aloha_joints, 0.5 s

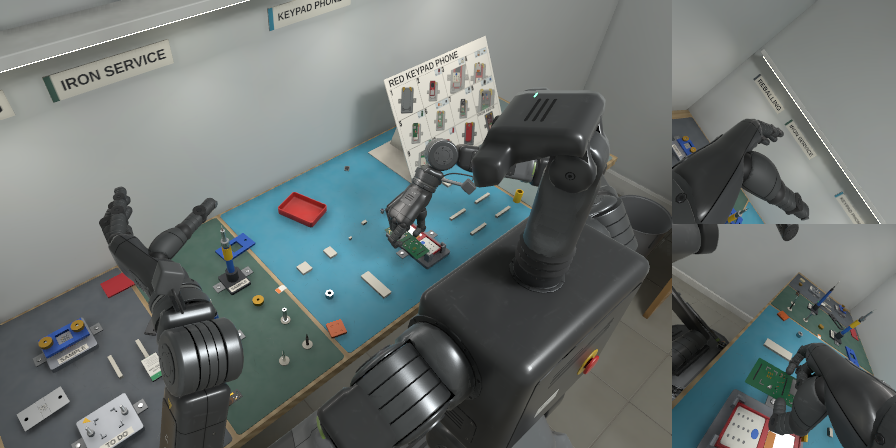R joints 51 56 -55 109 100 -72 -48, 374 -177 863, -9 3 -100, 0 100 3, 23, tips 16 20 107, 17 72 108, 6 45 63, -10 43 56, -22 42 51. L joints 20 55 47 141 68 -74 113, 360 339 1300, 70 -72 7, -72 -70 0, 96, tips 15 12 123, 21 -106 124, 4 -106 125, -13 -107 122, -28 -104 102. Torso joints 276. Base. Camera -148 469 1743, 54 -45 -71, -63 -78 1
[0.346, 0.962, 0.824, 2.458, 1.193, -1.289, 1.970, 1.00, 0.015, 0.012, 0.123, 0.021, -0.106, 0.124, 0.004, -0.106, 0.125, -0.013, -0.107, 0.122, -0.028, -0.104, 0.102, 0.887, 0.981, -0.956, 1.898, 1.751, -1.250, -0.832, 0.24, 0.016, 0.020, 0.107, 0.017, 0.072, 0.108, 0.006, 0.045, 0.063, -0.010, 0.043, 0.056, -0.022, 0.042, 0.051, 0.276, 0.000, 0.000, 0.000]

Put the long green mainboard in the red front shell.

[0.346, 0.962, 0.824, 2.458, 1.193, -1.289, 1.970, 1.00, 0.015, 0.012, 0.123, 0.021, -0.106, 0.124, 0.004, -0.106, 0.125, -0.013, -0.107, 0.122, -0.028, -0.104, 0.102, 0.822, 1.012, -0.931, 1.691, 1.854, -1.317, -1.094, 0.09, 0.016, 0.025, 0.106, 0.018, 0.066, 0.106, 0.006, 0.045, 0.063, -0.010, 0.043, 0.056, -0.022, 0.042, 0.051, 0.276, 0.000, 0.000, 0.000]
